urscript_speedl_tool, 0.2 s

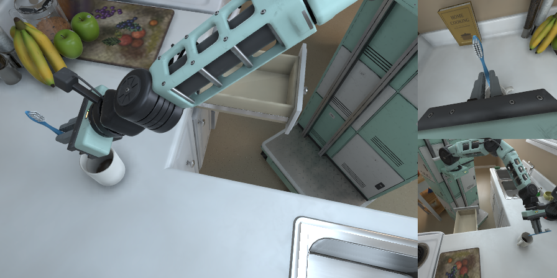R -271 456 239, -82 57 7, 8 -1 100, 11. Camera 861, -1 90 44, 100 1 0

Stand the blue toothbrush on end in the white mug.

speedl(in_tool([0.000, 0.000, 0.000, 0.00, 0.00, 0.00]), a=5)
rq_move(254)
